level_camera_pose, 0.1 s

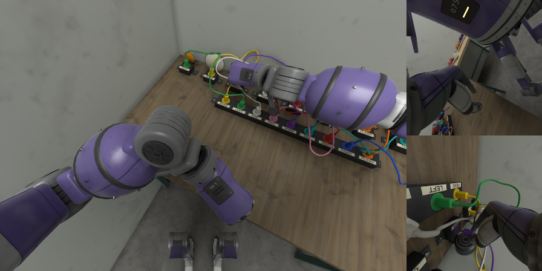R 126 411 460, 17 56 81, -98 0 20, 2, tips 15 35 124, 16 58 124, 6 45 62, -10 43 56. L 68 387 50, 38 91 16, -55 8 83, 15, tips 15 -26 124, 15 -67 126, 6 -44 75, -10 -40 66. Base. Head 0 62. Camera 482, 0 88 47, 100 0 0
R531603365517556581402500520002t500500500i500500500m500500500r500500500 L517597263538591516445508583015t500500500i500500500m500500500r500500500 B500500500 E500500

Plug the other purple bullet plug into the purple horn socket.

R531604365516553583402498520000t502518494i503483493 L517597263538591516445508583014
